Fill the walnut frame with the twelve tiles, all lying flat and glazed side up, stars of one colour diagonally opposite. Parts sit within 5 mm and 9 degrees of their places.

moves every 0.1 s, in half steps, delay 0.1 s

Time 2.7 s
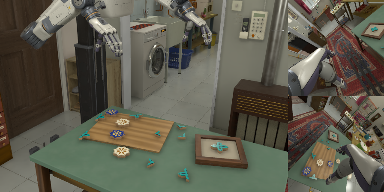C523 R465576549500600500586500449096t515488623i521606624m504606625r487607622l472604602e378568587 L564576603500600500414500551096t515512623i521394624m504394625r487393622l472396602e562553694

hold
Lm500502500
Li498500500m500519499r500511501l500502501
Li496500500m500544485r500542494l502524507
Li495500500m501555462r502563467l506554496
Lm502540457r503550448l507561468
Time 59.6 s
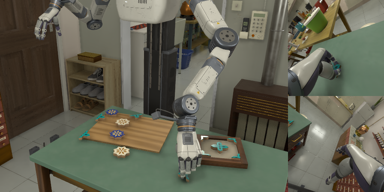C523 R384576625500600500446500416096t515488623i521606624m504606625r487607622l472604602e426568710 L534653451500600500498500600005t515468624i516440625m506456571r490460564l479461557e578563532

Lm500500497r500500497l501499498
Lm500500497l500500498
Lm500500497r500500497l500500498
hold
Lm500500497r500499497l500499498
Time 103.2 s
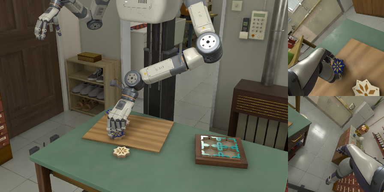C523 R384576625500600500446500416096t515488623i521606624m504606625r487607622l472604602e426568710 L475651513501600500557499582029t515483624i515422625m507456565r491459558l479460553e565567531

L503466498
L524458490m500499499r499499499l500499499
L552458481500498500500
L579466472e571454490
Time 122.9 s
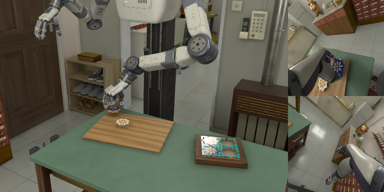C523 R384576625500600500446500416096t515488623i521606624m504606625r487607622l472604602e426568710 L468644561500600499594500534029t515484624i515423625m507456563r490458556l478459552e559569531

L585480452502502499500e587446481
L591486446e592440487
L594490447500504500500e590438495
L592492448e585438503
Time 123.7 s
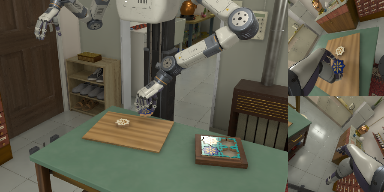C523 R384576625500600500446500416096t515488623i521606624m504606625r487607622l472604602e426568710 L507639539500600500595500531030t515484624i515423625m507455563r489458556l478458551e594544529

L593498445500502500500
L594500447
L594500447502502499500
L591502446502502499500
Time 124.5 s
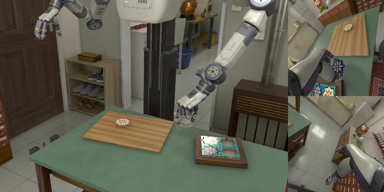C523 R384576625500600500446500416096t515488623i521606624m504606625r487607622l472604602e426568710 L547639516500600500596500528030t515484624i515423625m507455563r489458556l478458551e613524539

L591506446499502498500
L593508445
L591510446500502500500
L584510453500502500500
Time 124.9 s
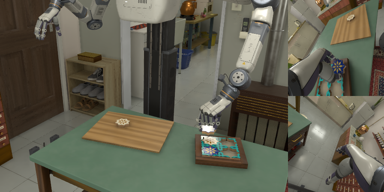C523 R384576625500600500446500416096t515488623i521606624m504606625r487607622l472604602e426568710 L570641503500600500597500526030t515484624i515423625m507455563r489458556l478458551e615522541

L575512458
L555516467499502498500
L535518477
L517510490
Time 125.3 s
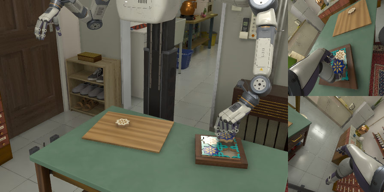C523 R384576625500600500446500416096t515488623i521606624m504606625r487607622l472604602e426568710 L582644496500600500597500525030t515484624i515423625m507455563r489458556l478458551e613525539

L505502497500500500500
hold
L500500500
hold
hold
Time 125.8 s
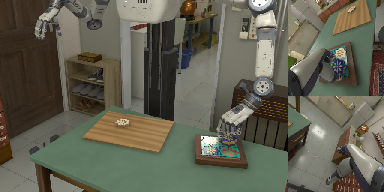C523 R384576625500600500446500416096t515488623i521606624m504606625r487607622l472604602e426568710 L583644495500600500597500525030t515484624i515423625m507455563r489458556l478458551e612527539

hold
L500504500
L500508500
L500508500
hold
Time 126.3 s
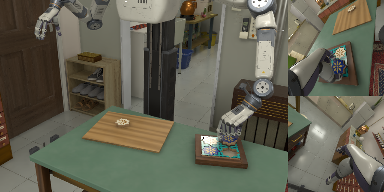C523 R384576625500600500446500416096t515488623i521606624m504606625r487607622l472604602e426568710 L583646495500600500597500525030t515484624i515423625m507455563r489458556l478458551e612528539

L498504501
L498504501
hold
hold
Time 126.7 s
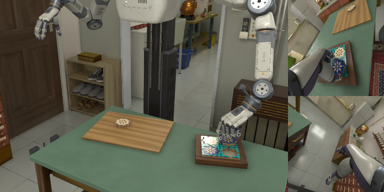C523 R384576625500600500446500416096t515488623i521606624m504606625r487607622l472604602e426568710 L583647495500600500597500525030t515484624i515423625m507455563r489458556l478458551e611529538

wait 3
Lt501491499i501509499
Lt500499500i500501500
Lt500502500i500498500
Lt500504500i500496500
Lt500505500i500495500m500501503r500501502l500501501
Lm500501507r501503503l501502505
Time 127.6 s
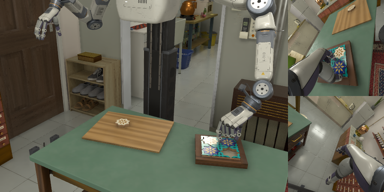C523 R384576625500600500446500416096t515488623i521606624m504606625r487607622l472604602e426568710 L583646495500600500597500525035t515487624i515419625m507455563r489458556l478458551e611529538

Lm500502507r500502506l500501503
Lm500501507l501501505
Lm500500505r500500503l501501504
Lr500500502
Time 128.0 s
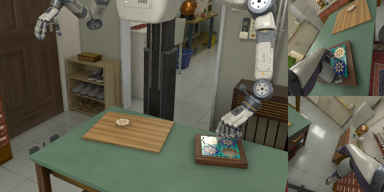C523 R384576625500600500446500416096t515488623i521606624m504606625r487607622l472604602e426568710 L583646495500600500597500525038t515490624i515417625m507457571r490460562l478460556e612529538

Lr500500502l501501502
Lr500500502l500500502
Lr500500502
L498492501t500511500i500488500m500500501r500500502
L497478502
L480470509500498500500
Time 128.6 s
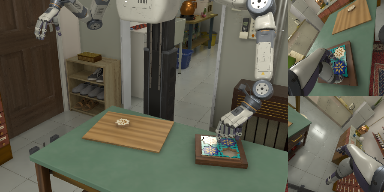C523 R384576625500600500446500416096t515488623i521606624m504606625r487607622l472604602e426568710 L583646495500600500597500525043t515493624i515413626m507456574r490460565l478461560e612528539

L454472520500496500500
L428478528500492500500
L415482537500490500500
L405486540501490502500
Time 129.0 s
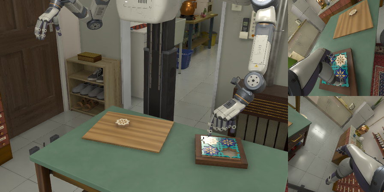C523 R384576625500600500446500416096t515488623i521606624m504606625r487607622l472604602e426568710 L574640499500600500596500528056t515501624i515405625m507456574r490460566l478461560e615523541

L405492540501490502500
L403496541500490500500
L403496541500490500500
L402496539500490500500
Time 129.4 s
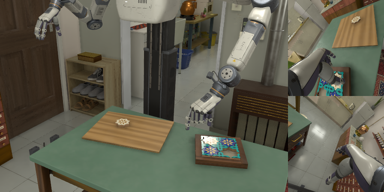C523 R384576625500600500446500416096t515488623i521606624m504606625r487607622l472604602e426568710 L553638508500600500593500536056t515501624i515405625m507456574r490460566l478461560e614523540

L403498541500490500500
L402500542500490500500
L406502542500488500500e459538471
L403502541500488500500
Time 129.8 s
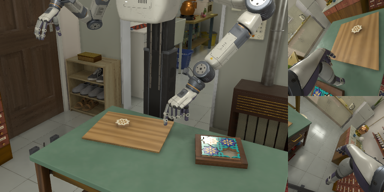C523 R384576625500600500446500416096t515488623i521606624m504606625r487607622l472604602e426568710 L532638516500600500590500543056t515501624i515405625m507456574r490460566l478461560e608528535

L404504538500490500500
L402506542500490500500
L403506541500490500500
L404508543500490500500e427558478
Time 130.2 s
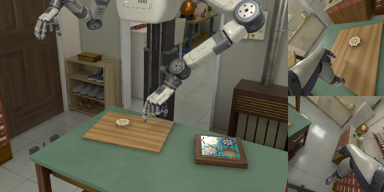C523 R384576625500600500446500416096t515488623i521606624m504606625r487607622l472604602e426568710 L511639525500600500587500550056t515501624i515405625m507456574r490460566l478461560e597539529

L405510540498490501500e419556481
L409512538498490501500
L416514536500490500500
L431516529500492500500
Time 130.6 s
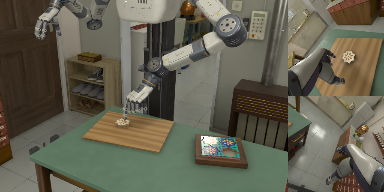C523 R384576625500600500446500416096t515488623i521606624m504606625r487607622l472604602e426568710 L491641534500600500582500557056t515501624i515405625m507456574r490460566l478461560e580551525

L454518520
L474516511500498500500
hold
hold
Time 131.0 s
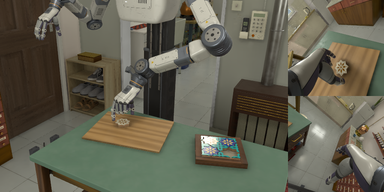C523 R384576625500600500446500416096t515488623i521606624m504606625r487607622l472604602e426568710 L479644539500600500580500560056t515501624i515405625m507456574r490460566l478461560e569560526

hold
hold
hold
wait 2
L500516500t500488500i500512500
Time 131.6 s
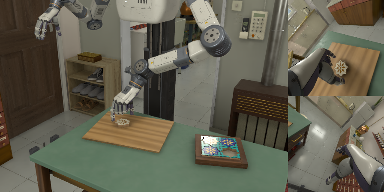C523 R384576625500600500446500416096t515488623i521606624m504606625r487607622l472604602e426568710 L479645539500600500580500560056t515501624i515405625m507456574r490460566l478461560e569560526

L500532500e491512505
L500532500t500488500i500511500e490512506
L500522500t500489500i500511500e494510506
L501512502t500499500i500502500e498506504
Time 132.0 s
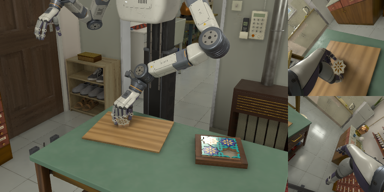C523 R384576625500600500446500416096t515488623i521606624m504606625r487607622l472604602e426568710 L479650539500600500580500560037t515489624i515418626m507456574r490460566l478461560e568562527

Lt500494499i500507499m500500498r500499499l501500499e498502501
Lt501488498i501513498m500500497r500500497l501500497
Lt501483497i502517497m500500497
Lt501484498m500500497r500500497l501500497
Lt501483498i502518497m500500497r500500497l501500497
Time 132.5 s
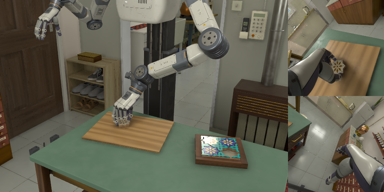C523 R384576625500600500446500416096t515488623i521606624m504606625r487607622l472604602e426568710 L479651539500600500580500560030t515484624i515423625m507456572r490460564l479461557e568562527

Lm500500497r500500497
Lm500500497r500500497l500500498
Lm500500497r500499497l500500498
hold
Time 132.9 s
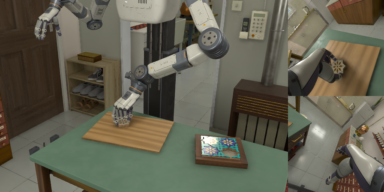C523 R384576625500600500446500416096t515488623i521606624m504606625r487607622l472604602e426568710 L479651539500600500580500560029t515484624i515423625m507456568r490460560l479461554e568562527

Lt501482497m500500497r500499498l500499498
hold
L500498500
L500484500m500499498r499499499l500499499
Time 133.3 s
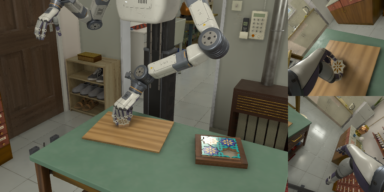C523 R384576625500600500446500416096t515488623i521606624m504606625r487607622l472604602e426568710 L479651539500600500580500560029t515484624i515423625m507456564r490459557l479460552e568562527

L502466496
L521458485500496500500
L546460472500494500500r500498499l500499499
L572470457500492500500e567452495
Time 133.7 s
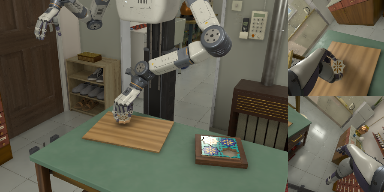C523 R384576625500600500446500416096t515488623i521606624m504606625r487607622l472604602e426568710 L481645537500600500579500561030t515484624i515423625m507455563r490459557l478459551e571559526

L587480446500490500500e576444499
L594486442500490500500e580446509
L596490443500490500500e576446515
L596494443500488500500e572448520
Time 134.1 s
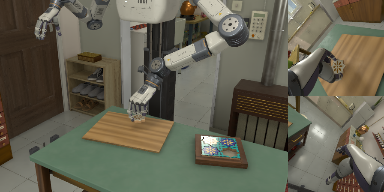C523 R384576625500600500446500416096t515488623i521606624m504606625r487607622l472604602e426568710 L499640527500600500575500566030t515484624i515423625m507455563r490457556l478458551e587548526

L596496443500488500500e563450521
L597496440500490500500e557450522
L595498441500490500500e552454525
L594500442500490500500e542460524
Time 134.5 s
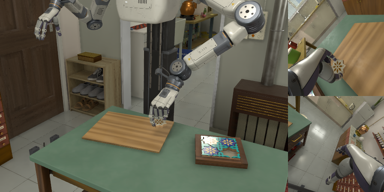C523 R384576625500600500446500416096t515488623i521606624m504606625r487607622l472604602e426568710 L523639513500600500569500573030t515484624i515423625m507455563r490457556l478458551e604535532

L596502443500488500500e537464522
L598500442500488500500e531468521
L598502442500490500500
L597504440500490500500
